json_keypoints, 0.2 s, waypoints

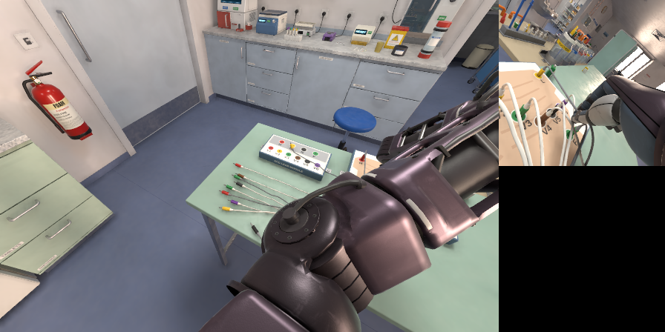R -159 -612 966, -31 -12 -94, -88 -34 34, 0, tips 14 38 105, 15 45 106, 5 37 55, -8 35 48, -18 34 44. Base. Head -56 48. Camera 91 -71 1412, 37 -56 -74, -83 -55 0
{"arm": {"points": [-121.6, -597.4, 1079.2, -150.3, -609.0, 962.9, -167.8, -615.8, 969.6], "thumb": [13.8, 37.9, 105.2], "index": [14.5, 45.3, 106.1], "middle": [5.2, 37.0, 54.7], "ring": [-8.3, 35.3, 48.1], "little": [-18.3, 34.3, 44.0]}, "base": [0.0, 0.0, 0.000], "head": [-0.986, 0.830]}

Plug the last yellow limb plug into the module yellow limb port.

{"arm": {"points": [-120.6, -596.6, 1079.3, -149.3, -608.2, 962.9, -166.8, -615.0, 969.6], "thumb": [12.8, 25.9, 104.2], "index": [13.5, 53.3, 105.1], "middle": [5.2, 36.0, 60.7], "ring": [-8.3, 34.3, 55.1], "little": [-18.3, 33.3, 47.0]}}
